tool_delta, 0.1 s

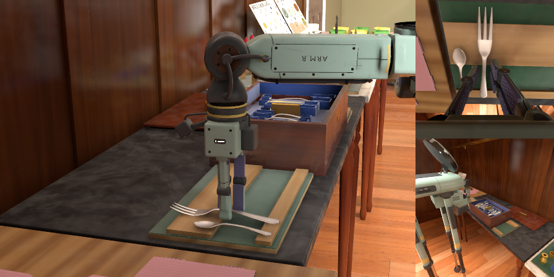R 25 377 904, 0 100 0, 30 0 95, 25. Base. Camera 1197, -1 28 96, 100 2 0

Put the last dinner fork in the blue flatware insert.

R500500500500500500475
